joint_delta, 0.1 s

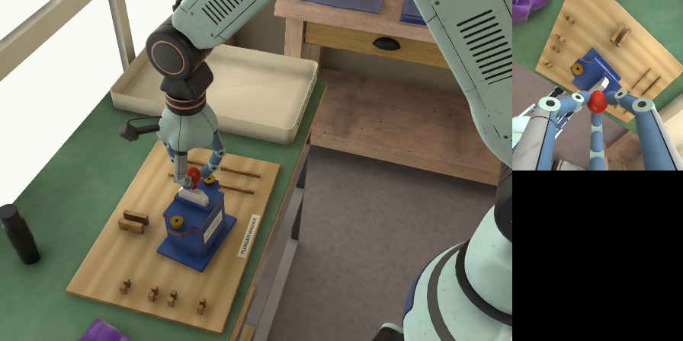R joints -14 24 106 -2 40 78, 454 122 188, 3 2 -100, 46 -89 -1, 26, tips 0 -21 146, 17 11 146, -19 9 147. Torso joints 271. Base. Camera 4 525 814, 42 -55 -72, -79 -62 1

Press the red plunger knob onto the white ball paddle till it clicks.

R501503501500496500485t500508497i490494495m512495495
